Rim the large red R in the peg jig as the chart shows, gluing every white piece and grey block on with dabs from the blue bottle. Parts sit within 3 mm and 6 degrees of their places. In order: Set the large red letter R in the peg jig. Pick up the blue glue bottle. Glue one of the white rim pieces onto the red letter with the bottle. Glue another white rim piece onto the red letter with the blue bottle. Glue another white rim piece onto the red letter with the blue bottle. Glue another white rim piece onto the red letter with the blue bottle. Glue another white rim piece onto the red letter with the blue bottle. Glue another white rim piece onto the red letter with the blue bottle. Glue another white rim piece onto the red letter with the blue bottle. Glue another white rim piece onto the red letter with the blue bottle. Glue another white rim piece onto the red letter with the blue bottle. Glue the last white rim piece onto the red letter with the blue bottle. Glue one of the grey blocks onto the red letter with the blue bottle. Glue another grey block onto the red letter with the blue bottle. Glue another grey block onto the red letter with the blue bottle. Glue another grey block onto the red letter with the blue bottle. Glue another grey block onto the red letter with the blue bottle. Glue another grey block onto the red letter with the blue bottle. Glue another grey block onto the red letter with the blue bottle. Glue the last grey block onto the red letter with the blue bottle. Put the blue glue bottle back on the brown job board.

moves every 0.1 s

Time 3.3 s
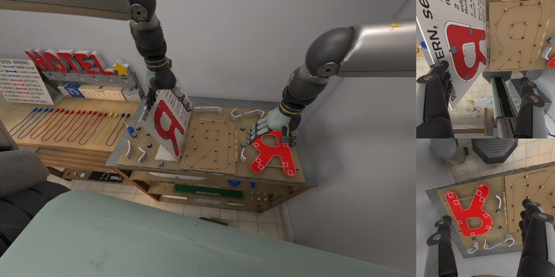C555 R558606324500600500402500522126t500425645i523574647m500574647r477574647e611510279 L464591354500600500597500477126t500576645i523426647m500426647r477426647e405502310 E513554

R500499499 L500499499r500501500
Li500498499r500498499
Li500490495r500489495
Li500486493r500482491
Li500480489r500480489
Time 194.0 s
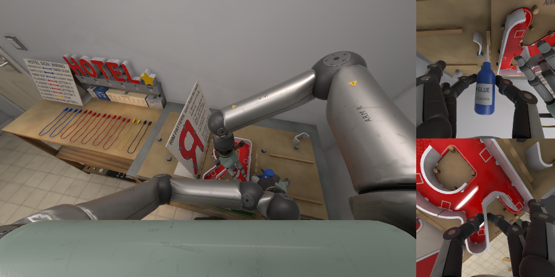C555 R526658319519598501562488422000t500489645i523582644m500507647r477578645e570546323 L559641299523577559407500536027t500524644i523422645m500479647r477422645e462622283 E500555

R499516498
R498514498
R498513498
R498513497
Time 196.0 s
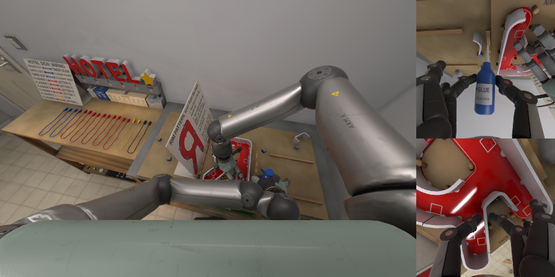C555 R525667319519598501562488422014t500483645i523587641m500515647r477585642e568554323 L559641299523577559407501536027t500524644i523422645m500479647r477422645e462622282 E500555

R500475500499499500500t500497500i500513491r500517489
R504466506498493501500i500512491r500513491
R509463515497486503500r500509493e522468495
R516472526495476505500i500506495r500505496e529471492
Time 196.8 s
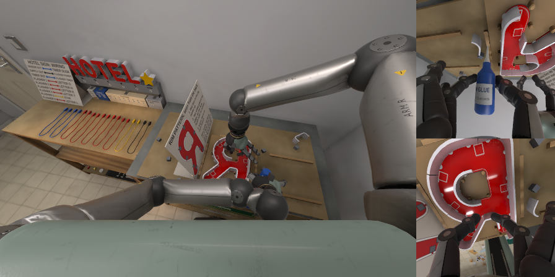C555 R534650335508600497593491464019t500481645i523602629m500517647r477601631e583537318 L555642300532578555412502548027t500524644i523422645m500479647r477422645e455624281 E500555

Rr500501499 L469504507501528496500
L466505508503530495500
R499499499500500500500r500503498 L467507508505531493500
R501499499r500503497 L469511508508529492500
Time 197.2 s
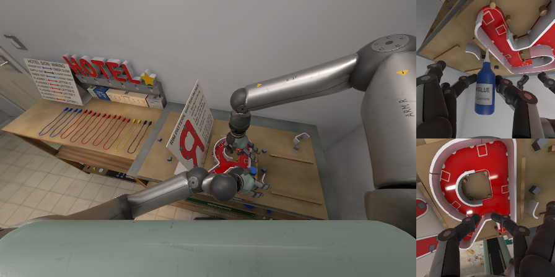C555 R535650335508600497593491465019t500481645i523602629m500517647r477601631e585537318 L543645303560571538443504582027t500524644i523422645m500479647r477422645e430631268 E500555

Rr500502498 L472515508509526492500e432483502
L481518506506517494500
L491520502503508496500
L498512499
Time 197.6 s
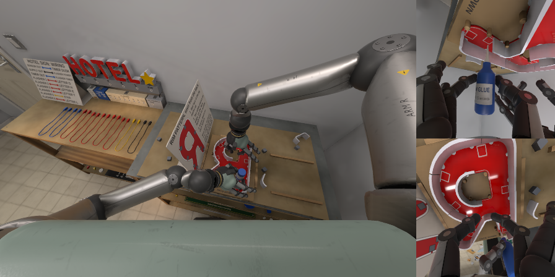C555 R535650335508600497593491465019t500481645i523602629m500517647r477603629e585537318 L536652305572563530462500592027t500524644i523422645m500479647r477422645e409626266 E500555

L500504498
hold
hold
hold
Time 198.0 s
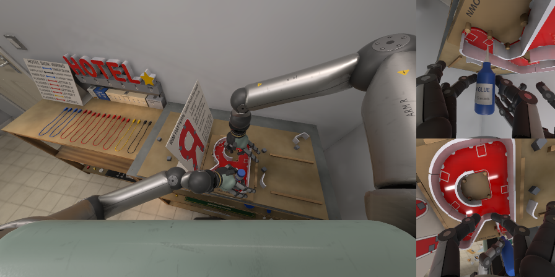C555 R535650335508600497593491465019t500481645i523602629m500517647r477603629e585537318 L535653306572563530462500592027t500524644i523422645m500479647r477422645e408626266 E500555

hold
hold
hold
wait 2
L502500499
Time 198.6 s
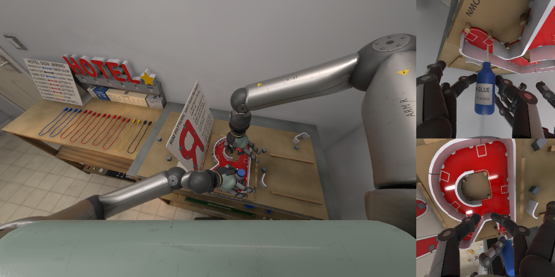C555 R535650335508600497593491465019t500481645i523602629m500517647r477603629e585537318 L536652306572563530462500592027t500524644i523422645m500479647r477422645e408626266 E500555

hold
hold
R500499498
hold
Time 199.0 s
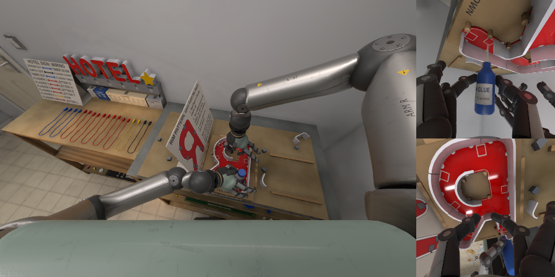C555 R535650335508600497593491465019t500481645i523602629m500517647r477603629e585537318 L536653306572563530462500592027t500524644i523422645m500479647r477422645e409626266 E500555

L499500498
L498505499
L496511500
L497512500
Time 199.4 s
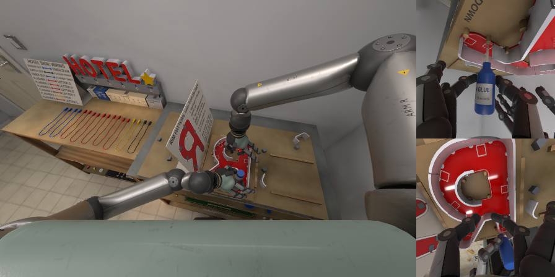C555 R535650335508600497593491465019t500481645i523602629m500517647r477603629e585537318 L535656306572563530462500592027t500524644i523422645m500479647r477422645e408626265 E500555

L499508499
L500498498
L500487498
L500476499
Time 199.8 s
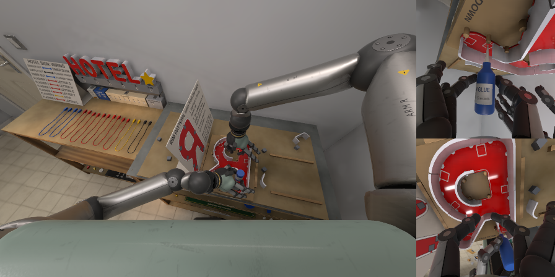C555 R535650335508600497593491465019t500481645i523602629m500517647r477603629e585537318 L535653306572563530462500592027t500524644i523422645m500479647r477422645e407626265 E500555

L499471498
L497478488
L495493478
L496513483
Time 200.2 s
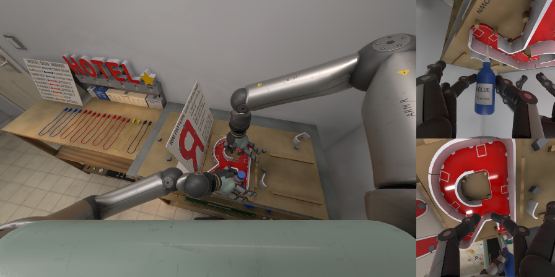C555 R535650334508600497593491465019t500481645i523602629m500517647r477603629e585537318 L533647300572563530462500592027t500524644i523422645m500479647r477422645e407625265 E500555

L498526492
L500520498
L500506500
hold
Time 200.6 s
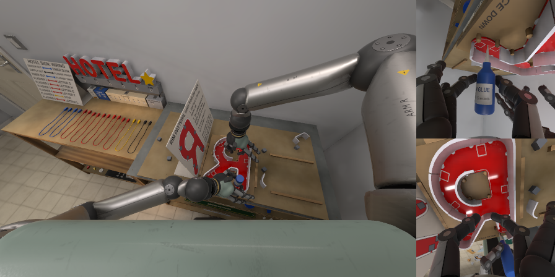C555 R535650335508600497593491465019t500481645i523602629m500517647r477603629e585537318 L533654300572563530462500592027t500524644i523422645m500479647r477422645e405626261 E500555

L500500499
hold
hold
L500503499
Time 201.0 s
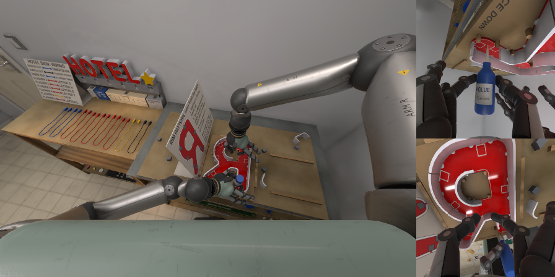C555 R535650335508600497593491465019t500481645i523602629m500517647r477603629e585537318 L533654300572563530462500592027t500524644i523422645m500479647r477422645e405626261 E500555

L500507499
L500508499
L500505499
L499497499
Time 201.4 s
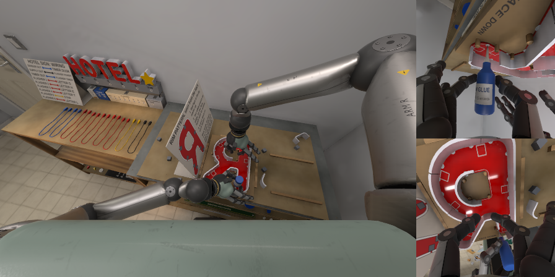C555 R535650335508600497593491465019t500481645i523602629m500517647r477603629e585537318 L533657300572563530462500592027t500524644i523422645m500479647r477422645e405626260 E500555

L499487499
L500476499
L502471498
L506480489500500501500
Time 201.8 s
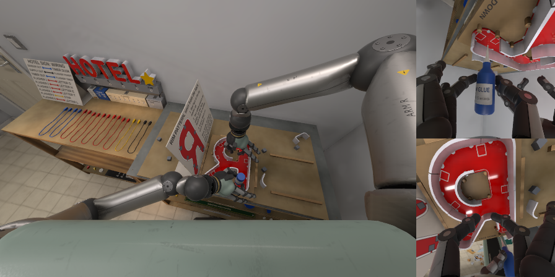C555 R535650335508600497593491465019t500481645i523602629m500517647r477603629e585537318 L534647299572563530462500592027t500524644i523422645m500479647r477422645e406626263 E500555

L510494481
L508513484499500501500
L503525493
L499520498
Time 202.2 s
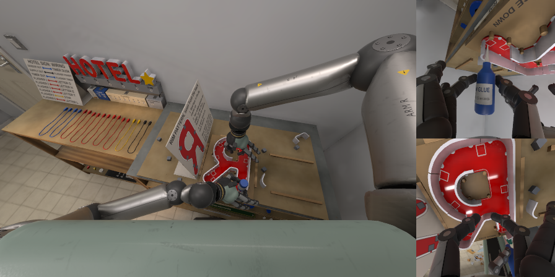C555 R535650335508600497593491465019t500481645i523602629m500517647r477603629e585537319 L536654295571564529462500592027t500524644i523422645m500479647r477422645e408628260 E500555

hold
hold
L500500499
hold
hold
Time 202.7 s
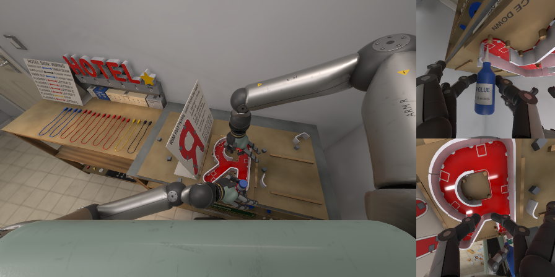C555 R535650335508600497593491465019t500481645i523602629m500517647r477603629e585537318 L536654295571564529462500592027t500524644i523422645m500479647r477422645e408628259 E500555

R511503491t500499500m500501500 L500502499
R524507482 L501506499
R539512471e541514485 L501508499
R550516464e551519478 L501506499
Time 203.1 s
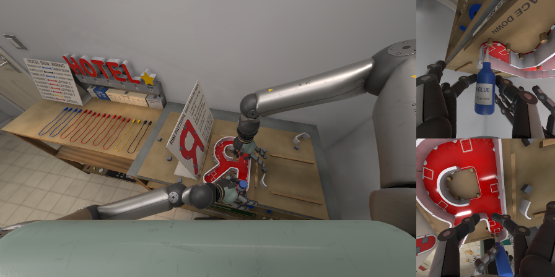C555 R544653328508600497593491465020t500481645i523602629m500518647r477603629e596539315 L537656295571564529462500592027t500524644i523422645m500479647r477422645e408628259 E500555

R554518460e557525470 L501497499
R553517461e554524465 L501487498
R541514468e542518468 L500476499e502500505
R527509478e529515475 L498469500e505496516
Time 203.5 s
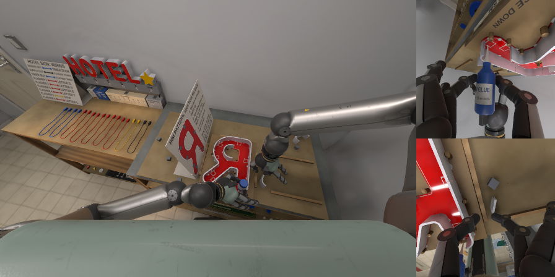C555 R565660312507600497593492465020t500480645i523602629m500518647r477603629e617549301 L536652295571564530462500592027t500524644i523422645m500479647r477422645e408628260 E500555

R513504489e515511486 L493464502498501500500e504486539
L486461505496502501500e505479553
L480461507495502502500e508473558
L472463510492503503500e502462560
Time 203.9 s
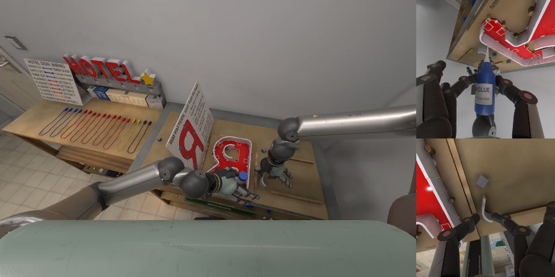C555 R569662309508600497593492465020t500480645i523602629m500518647r477603629e622551297 L532635296571566525464504593027t500524644i523422645m500479647r477422645e410620279 E500555

L463463512489504504500
L454461514485504504500e467439542
L449460517483503501500e445430523
L448459524487502498500e439439500
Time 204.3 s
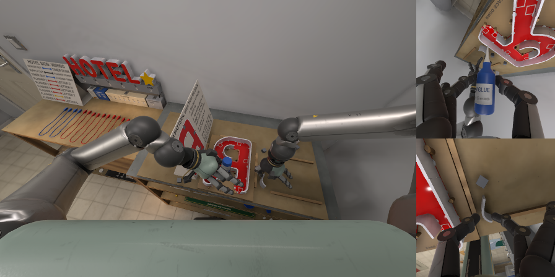C555 R568662309508600497593492465020t500480645i523602629m500518647r477603629e621551297 L513620302569572508468521592027t500524644i523422645m500479647r477422645e396596295 E500555

L448460531494500495500
L453464536505498496500
L458470541517495498500
L467477537521495500500e474487474
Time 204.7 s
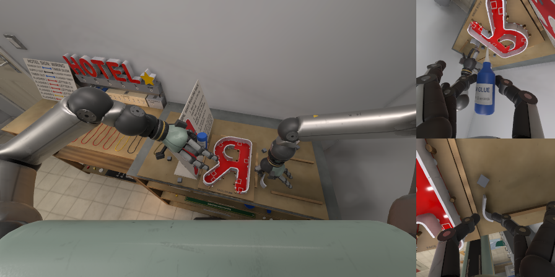C555 R569662309508600497593492465020t500480645i523602629m500518647r477603629e622551297 L493604318573567515466517593027t500524644i523422645m500479647r477422645e376581285 E500555

L475483528518496501500e482494479
L486490516511497500500
hold
hold
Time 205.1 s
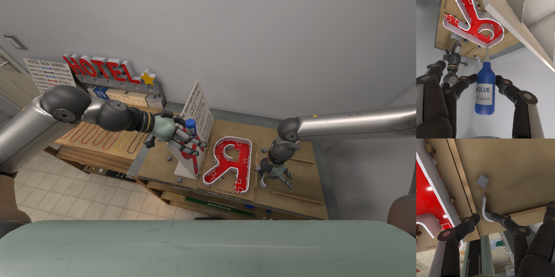C555 R569662309508600497593492465020t500480645i523602629m500518647r477603629e622551297 L486600327571564529462500593027t500524644i523422645m500479647r477422645e371579279 E500555

hold
R500500498 L500499499
R499503497
R497506497501500500500
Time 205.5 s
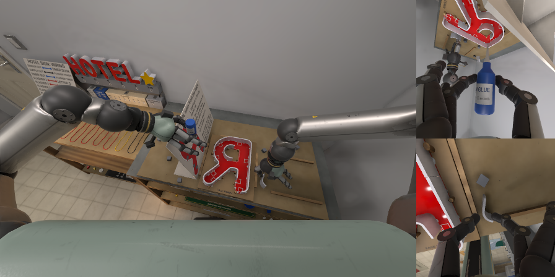C555 R568663309508600497593492465020t500480645i523602629m500518647r477603629e622552297 L486599327571563529462500592027t500524644i523422645m500479647r477422645e371579279 E500555

R496510497
R496512497
R498513497
R500513498
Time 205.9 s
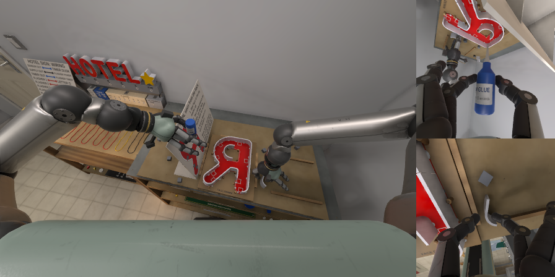C555 R567668308508600497593492465020t500480645i523602629m500518647r477603629e620555298 L486600327571564529462500592027t500524644i523422645m500479647r477422645e371579279 E500555

R500510499
R500506499
R500503499
R500501499
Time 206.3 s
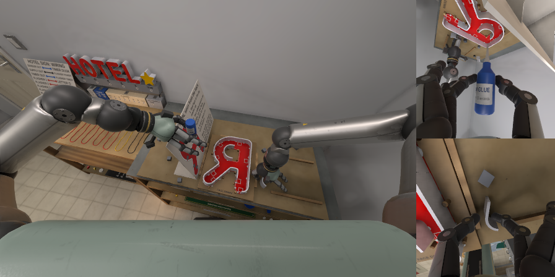C555 R567671308508600497593492465020t500480645i523602629m500518647r477603629e620557299 L486599327571563529462500592027t500524644i523422645m500479647r477422645e371579279 E500555

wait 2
R500500499t500504500m500496500
Rt500506500m500495500
Rm500495500
R500499499t500506500m500495500
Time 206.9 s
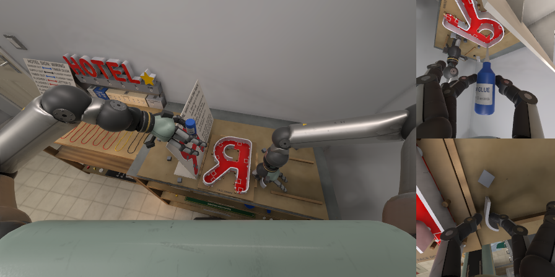C555 R567671308508600497593492465011t500485645i523602629m500514647r477603629e620557299 L486599327571563529462500592027t500524644i523422645m500479647r477422645e371579279 E500555

Rt500506500m500495500
Rt500506500m500495500
R500499499t500506500m500495500
Rt500501499m500499499
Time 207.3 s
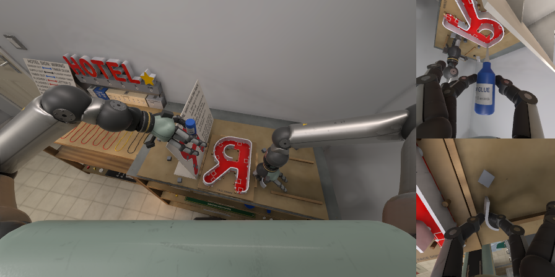C555 R567671308508600497593492465002t500490646i523602629m500510647r477603629e620557299 L486599327571563529462500592027t500524644i523422645m500479647r477422645e371579279 E500555

R500499499t500504498i500499501m500494497r500498501
R500497499t500506497i500495504m500489495r500494505
R500486499i500494505r500494505
R500473499t500506497i500494505r500494505
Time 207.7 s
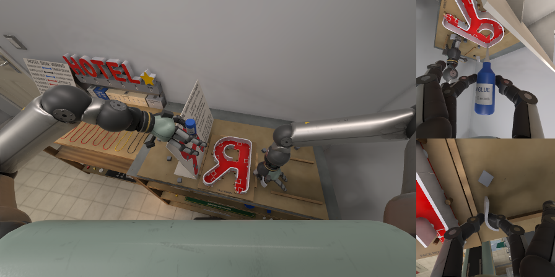C555 R567667308508600497593492465001t500491645i523598633m500509646r477597633e620556298 L486600327571564529462500592027t500524644i523422645m500479647r477422645e371579279 E500555

R497462499500499499500t500507497i500494505r500494505
R491458497500497499500i500493505r500493505e497475503 Le501501501
R472469492500492500500i500493505r500493504e478482519
R451486487500487500500i500493504r500493504e459494535
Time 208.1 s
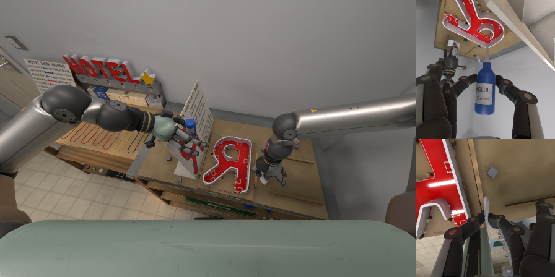C555 R559653306508600499596492473000t500491645i523591638m500509646r477589639e617547301 L486599327571564529462500592027t500524644i523422645m500479647r477422645e370579279 E500555

R440499485499484500500i500493504r500493504e441505543
R439505484499483500500i500493504r500493504e435509540
R451506487500487500500i500493504r500493504
R467505489500491501500i500493504r500493503
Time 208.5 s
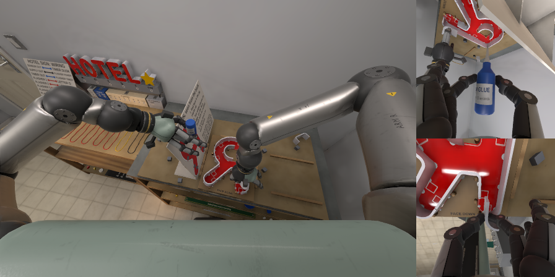C555 R537655301510600500599490494000t500491645i523582643m500509646r477582643e593550316 L486600327572563529462500592027t500524644i523422645m500479647r477422645e372579278 E500555

R485502493500495501500 L502499497
hold
hold
hold
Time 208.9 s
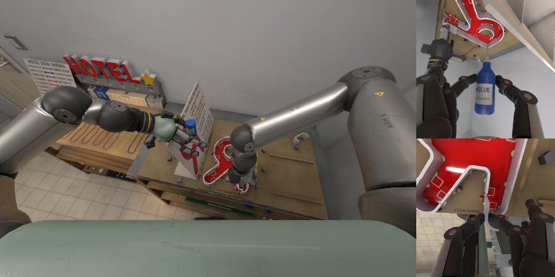C555 R534656300509600500600491497000t500491645i523579645m500509646r477577645e588552319 L486600327571563529462500592027t500524644i523422645m500479647r477422645e371579279 E500555

hold
hold
R500499499
hold
hold
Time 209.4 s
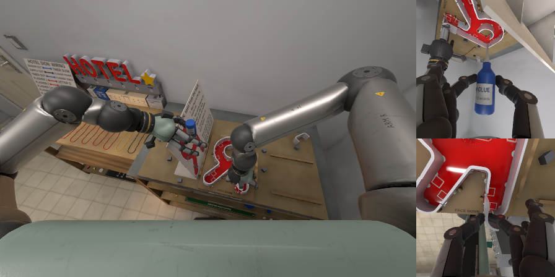C555 R534656300509600500600491497000t500491645i523578645m500509646r477577645e588552318 L486600327571563529462500592027t500524644i523422645m500479647r477422645e371579279 E500555

hold
R501500499
R502500500
hold
hold
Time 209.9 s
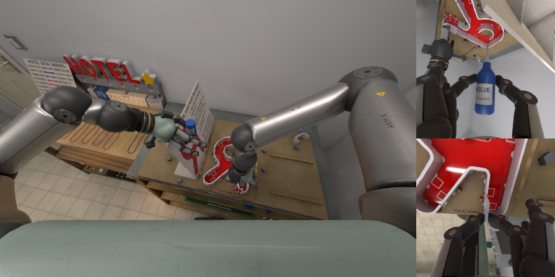C555 R534656301509600500600491497000t500491645i523578645m500509646r477577645e589552318 L486600327571563529462500592027t500524644i523422645m500479647r477422645e371579278 E500555

hold
R499507497500503500500
R499515496500505500500
R501517498
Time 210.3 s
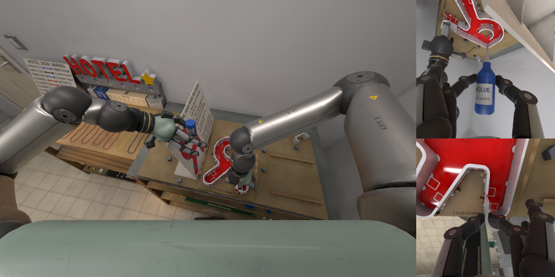C555 R534660300509600499599491493000t500491645i523578645m500509646r477577645e588554319 L486600327571563529462500592027t500524644i523422645m500479647r477422645e371579279 E500555

R502515500
R502514500
R502513499
R501511499
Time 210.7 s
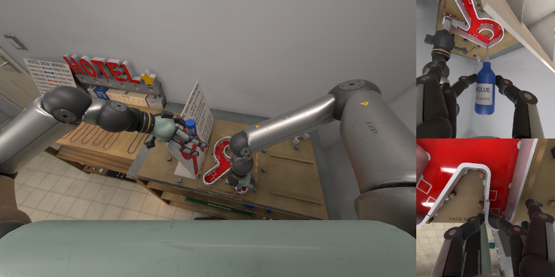C555 R535666300509600499599491493000t500491645i523578645m500509646r477577645e588559318 L486600327571563529462500592027t500524644i523422645m500479647r477422645e371579279 E500555

R500508499
R500505499
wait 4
R501500499t500503499m500495498
Rt500501500m500499500
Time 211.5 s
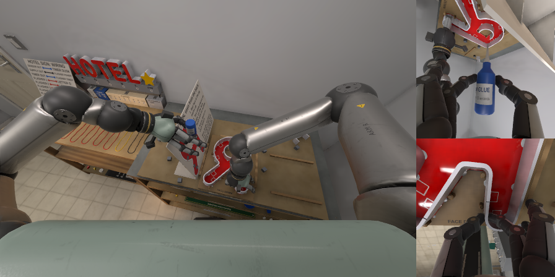C555 R535668300509600500599491493002t500490645i523578645m500510647r477577645e588561318 L486600327571563529462500592027t500524644i523422645m500479647r477422645e371579279 E500555

Rt500499500m500501500
hold
Rt500499500m500501500
Rt500498500i500502499m500501500r500502499
Rt500494500i500503499m500505500r500503499
R501496499t500491500i500513493m500507500r500514493 L503498499500501501500
R501486499t500493500i500517489m500505500r500517491 L513496500500506504500
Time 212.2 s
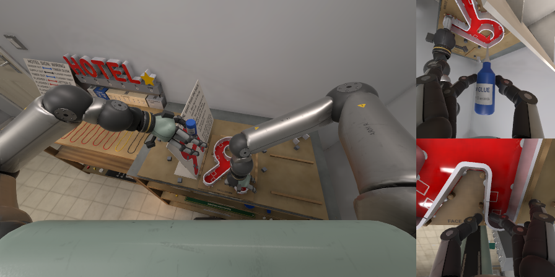C555 R535667300509600500599491493014t500484645i523586642m500515647r477586641e588561318 L487600327571564528464500593027t500524644i523422645m500479647r477422645e372579279 E500555

R502474500501502500500i500515490r500516490 L526495502501512507500
R509468506501510501500i500512491r500511492 L543503505501520510500e542485557
R519467513502520501500i500508494e523464492 L554515506500526512500e548472560
R530478519503530501500e529466486 L553530507500526511500e549479548
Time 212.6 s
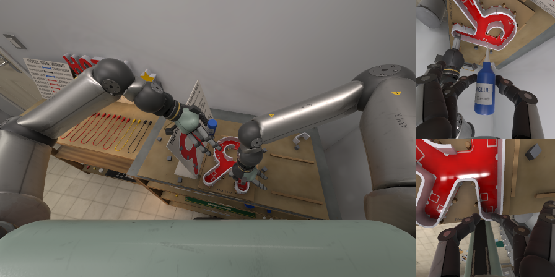C555 R540653304508600501596493472018t500481645i523600631m500517647r477599632e594550316 L506603329567574506495496600027t500524644i523422645m500479647r477422645e388573301 E500555

R536491524504539501500i500502498r500504496e537482480 L548542505500524508500e552497536
R537500525504542501500i500502498 L543549503500523505500
R537502526504543501500i500503497r500503497 L541550503500522503500
R537503526504542501500r500503498 L539550504499521502500
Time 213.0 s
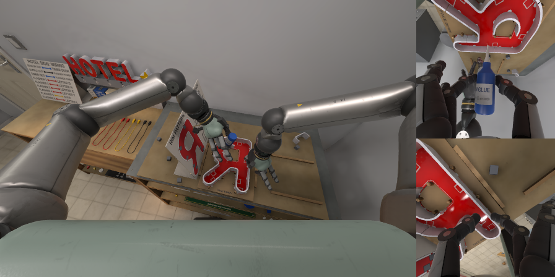C555 R555653315506600502560497420018t500481645i523600631m500517647r477599632e610545306 L524625331559579483530498595027t500524644i523422645m500479647r477422645e411574314 E500555

R537503526503542502500 L538551505499521501500
R537503526503543502500r500503497 L536552505498520500500
R537503526503542501500 L530549504498517499500
R537503526503542501500 L518540502500511499500
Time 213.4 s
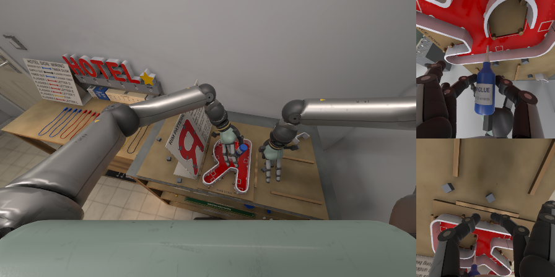C555 R571655327504600502500502400018t500481645i523600631m500517647r477602629e622548296 L539647332552578465556501583027t500524644i523422645m500479647r477422645e436578318 E500555

R535502526503542502500 L506528501501504500500
R534502525503543502500 L499515500
R535502525503543502500
R536503526503543502500e506504495
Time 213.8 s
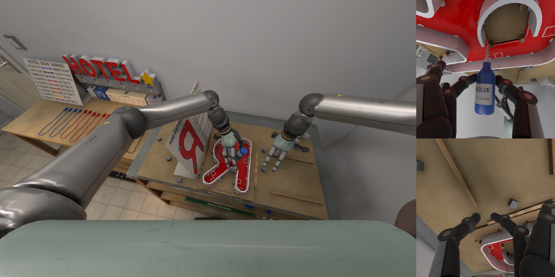C555 R588657339502600504439504421018t500481645i523600631m500517647r477603629e628551289 L540653332551578464557500582027t500524644i523422645m500479647r477422645e442580318 E500555

R537503526502543502500
R536503526502542502500
R536503526502542502500
R535502525501542503500
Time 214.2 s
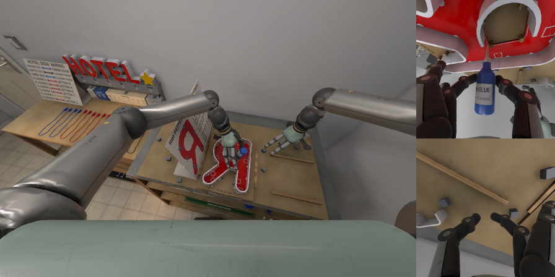C555 R604658351501600504404502473018t500481645i523600631m500517647r477603629e628553288 L540653332551578464557500582027t500524644i523422645m500479647r477422645e441580318 E500555

R534502525501542503500
R535503526501543503500e490508511
R535503526501543503500e487509515
R535502525501542503500e485511518
